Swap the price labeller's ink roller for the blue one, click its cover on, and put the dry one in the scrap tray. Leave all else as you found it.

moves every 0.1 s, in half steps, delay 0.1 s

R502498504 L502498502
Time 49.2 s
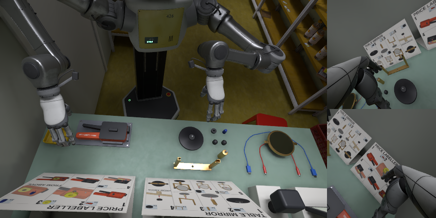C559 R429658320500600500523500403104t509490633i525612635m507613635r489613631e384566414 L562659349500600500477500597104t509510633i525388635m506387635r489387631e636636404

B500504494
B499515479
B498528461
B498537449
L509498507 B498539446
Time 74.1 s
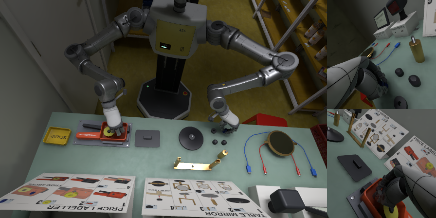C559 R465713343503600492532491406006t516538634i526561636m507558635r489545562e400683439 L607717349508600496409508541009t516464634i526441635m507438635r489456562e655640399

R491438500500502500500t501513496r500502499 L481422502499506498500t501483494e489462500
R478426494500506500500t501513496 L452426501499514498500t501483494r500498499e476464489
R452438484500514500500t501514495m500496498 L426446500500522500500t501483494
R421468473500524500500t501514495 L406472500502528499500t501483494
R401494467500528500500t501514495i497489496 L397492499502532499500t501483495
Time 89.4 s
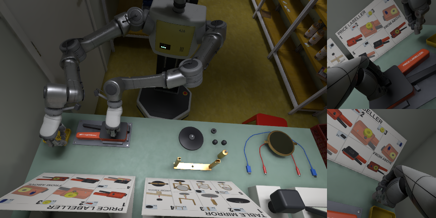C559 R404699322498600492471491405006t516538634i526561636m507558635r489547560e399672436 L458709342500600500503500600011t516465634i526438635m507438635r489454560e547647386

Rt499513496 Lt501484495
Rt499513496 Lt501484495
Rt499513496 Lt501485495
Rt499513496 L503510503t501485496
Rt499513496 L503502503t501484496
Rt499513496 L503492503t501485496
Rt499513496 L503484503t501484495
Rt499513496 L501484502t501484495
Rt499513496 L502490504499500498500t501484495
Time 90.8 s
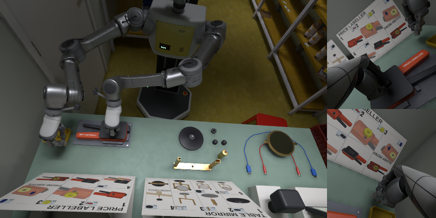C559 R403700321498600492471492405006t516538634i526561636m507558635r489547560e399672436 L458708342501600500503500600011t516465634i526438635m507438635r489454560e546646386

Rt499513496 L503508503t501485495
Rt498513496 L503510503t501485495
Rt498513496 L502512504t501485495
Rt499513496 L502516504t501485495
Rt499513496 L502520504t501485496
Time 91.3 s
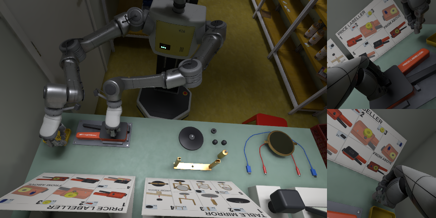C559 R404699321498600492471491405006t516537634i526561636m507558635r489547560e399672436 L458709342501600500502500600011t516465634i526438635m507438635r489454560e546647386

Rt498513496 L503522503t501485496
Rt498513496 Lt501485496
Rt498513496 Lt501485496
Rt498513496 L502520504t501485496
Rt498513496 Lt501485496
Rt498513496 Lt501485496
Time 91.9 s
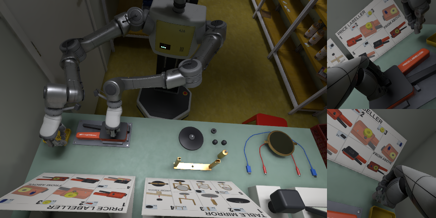C559 R404699322498600492471491405006t516537634i526561636m507558635r489547560e399672436 L458710341501600500502500600011t516465634i526438635m507438635r489454560e546648386

Rt498513496 Lt501485496
Rt498513496 L502512504t501485496
Rt498513496 L502502504502502499500t501485496
Rt498513496 L502496504t501485496e494496502
Rt498513496 L502492506t501484495e493492503
Rt498513496 L502492506t501484495
Rt498513496 L503494503t501485495
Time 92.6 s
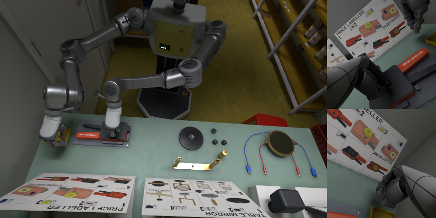C559 R403700321498600492471492405006t516537634i526561636m507558635r489547560e399672436 L458709342501600501503499600011t516465634i526438635m507438635r489454560e546646386

Rt498513496 L503498503t501485495i498509497
Rt498513496 L503500503t501485495
Rt498513496 L503500503t501485495
Rt498513496 L503500503t501485495
Rt498513496 Lt501485495
Rt498513496 Lt501485495
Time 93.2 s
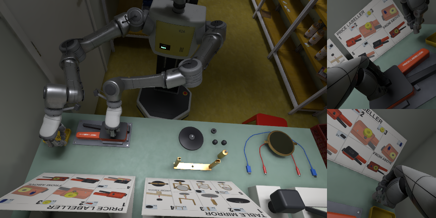C559 R403700321498600492471492405006t516537634i526561636m507558635r489547560e399672436 L458709342501600501503499600011t516465634i525438635m507438635r489454560e546646386

R502498504t498513496 Lt501489497i499507498m499506497
R492498512498502501500t498513496 L503498503500498500500t500496499i500502499m500502499
R480496524498504501500t498513496 Lt500501500i500499500m500499500
R464496542500506500500t498513496
R448500555500510500500t498513496 Lt500501500i500499500m500499500
R445510559500510500500t498513496 Lt500501500i500499500
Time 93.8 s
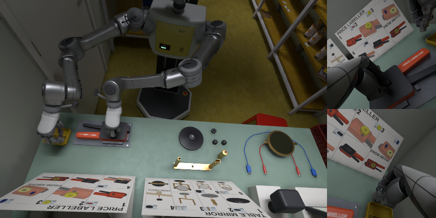C559 R399700326497600491468491406006t516537634i526561636m507558635r489547560e396672441 L458709342501600501503499600014t516467634i526436636m507436636r489454560e546646386

R450520555500508500500t498513496 Lt500503500i500497500m500497500
R469524535502506499500t498513496 L503486501t499506500i500491500m500491500r500501503
R489524516t498513496 L505470502t499509500i500489499m500487499r500502506
R500516504t498513496 L519452503t498511500i500488500m500488500r500503507
R503506501t498513496 L535440506t498511500i500489500m500489500r500502507
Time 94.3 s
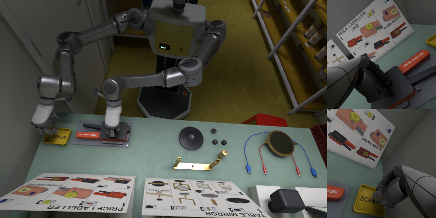C559 R388705337497600492462491408006t516537634i526561636m507558635r489547560e390674452 L458706342501600500502499600028t515472634i526428635m507428635r489455563e547645386

Rt498513496 L565444513500498500500t498511500i500489500m500490500r500501505e558460479
Rt498513496 L589456518500496500500t498509500i500491500m500491500e582460473
Rt498513496 L600462520500496500500t499505500i500494500r500500502e589466474
Rt498513496 L599464518502496499500e590472481
Rt498513496 L590468517502496499500e579476487
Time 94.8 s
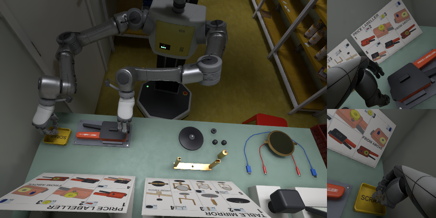C559 R388706337497600492462491408006t516537634i526561636m507558635r489547560e390674452 L475694345500600499500501600058t512487634i526413635m507412635r489457570e566634380

Rt498513496 L579472516t500499500
Rt498513496 L558478514502498499500
Rt498513496 L539486509
Rt498513496 L519494505
Rt498513496
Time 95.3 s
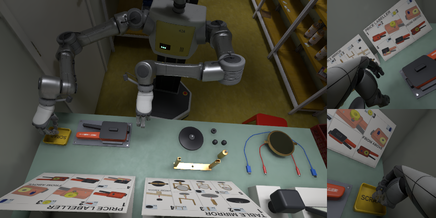C559 R388706337497600492462491408006t516537634i526561636m507558635r489547560e390674452 L493687349500600499498501600058t512487634i526412635m507412635r489457571e583629378

Rt498513496
Rt498513496
R503498501t498513496
R502506499t498513496
R501516497499500503500t498513496
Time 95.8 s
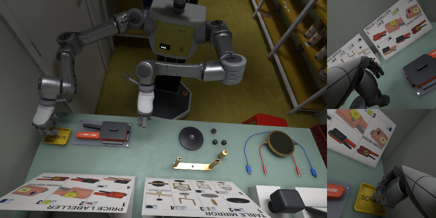C559 R388706337497600492462491408006t516537634i526561636m507558635r489547560e390674452 L494687349500600500498500600058t513486634i526412635m507412635r489457571e584629378

R502528499t498513496 L503498501
R502536499t498513496
R503530501t498513496
R503520501t498513496
R503514501t498513496
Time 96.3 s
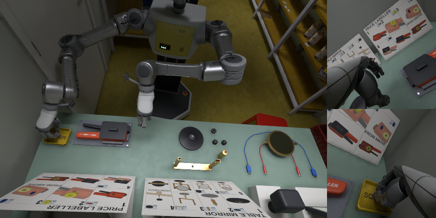C559 R388714336496600492462491408006t516537634i526561636m507558635r489547560e391678452 L494687349500600500498500600058t513486634i526412635m507412635r489457571e584629378

R503510501t498513496
Rt498513496
R502500504t498513496
Rt498513496
Rt498514495i497487495
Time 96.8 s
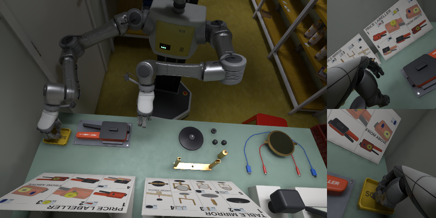C559 R388717336496600492462491408006t516537634i526560636m507558635r489547560e391680452 L494687349500600500498500600058t513486634i526412635m507412635r489457571e584629378

R503498501t499511496i498490496
Rt499504499i499497499m500499500
Rt500499500i500501500m500501500
hold
Rt500499500i500501500m500502500
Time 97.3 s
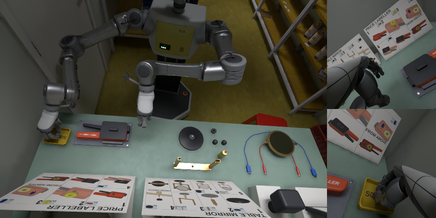C559 R388717336496600492462491408008t516536634i527562636m507558635r489547560e391680452 L494687349500600500498500600058t513486634i526412635m507412635r489457571e584629378

Rt500499500i499501500m500502500
R501496502t500497500i499503500m500504500
R503484501t499493500i500508499m500509500r500499503
R503468501t499491500i500510499m500512500r500499506e499482494
R503446503t498490500i500511499m500513500
